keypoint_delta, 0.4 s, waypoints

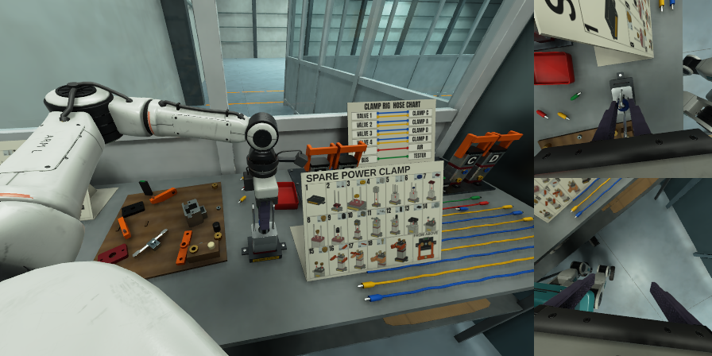R 363 214 -117, 0 100 0, 81 0 -59, 128. L -9 403 355, 0 100 0, 15 0 -99, 27. Base. Head 36 36. Camera 541, 0 59 81, 100 0 0

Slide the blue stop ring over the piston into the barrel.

R500500500 L500511501496500525504500472 B500500500 E500500
